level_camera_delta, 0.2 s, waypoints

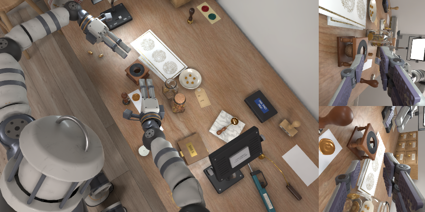R -47 859 360, -15 44 89, 12 -88 45, 38. L -133 856 504, 77 31 -55, 26 -95 -18, 26. Camera 1707, 0 95 32, 100 0 0

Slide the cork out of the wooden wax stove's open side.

R500500513501497493500 L499512501497502495500
